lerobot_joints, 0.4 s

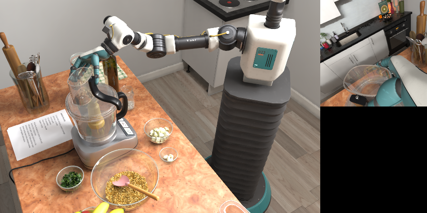R joints 51 72 74 -142 77 -97, 514 -664 384, 80 3 -60, 0 -100 -6, 84, tips 12 -3 125, 23 98 127, 6 95 127, -12 95 123, -28 93 108. Torso joints 434. Camera 1325 -145 1094, -71 -20 -68, -27 96 0
{"j1.pos": 51.1, "j2.pos": 72.3, "j3.pos": 73.5, "j4.pos": -141.7, "j5.pos": 76.5, "j6.pos": -97.2, "grip.pos": 88, "thumb_x.pos": 12.1, "thumb_y.pos": -3.0, "thumb_z.pos": 125.2, "index_x.pos": 22.6, "index_y.pos": 97.7, "index_z.pos": 126.5, "middle_x.pos": 5.8, "middle_y.pos": 94.7, "middle_z.pos": 126.9, "ring_x.pos": -12.1, "ring_y.pos": 94.8, "ring_z.pos": 122.8, "little_x.pos": -27.7, "little_y.pos": 93.2, "little_z.pos": 107.8, "t1.pos": 434.2}

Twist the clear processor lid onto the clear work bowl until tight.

{"j1.pos": 50.5, "j2.pos": 72.0, "j3.pos": 75.7, "j4.pos": -144.8, "j5.pos": 78.5, "j6.pos": -94.2, "grip.pos": 84, "thumb_x.pos": 11.8, "thumb_y.pos": -3.8, "thumb_z.pos": 125.3, "index_x.pos": 22.8, "index_y.pos": 98.7, "index_z.pos": 126.4, "middle_x.pos": 6.0, "middle_y.pos": 95.5, "middle_z.pos": 127.0, "ring_x.pos": -12.0, "ring_y.pos": 95.6, "ring_z.pos": 122.9, "little_x.pos": -27.7, "little_y.pos": 94.2, "little_z.pos": 107.3, "t1.pos": 434.1}
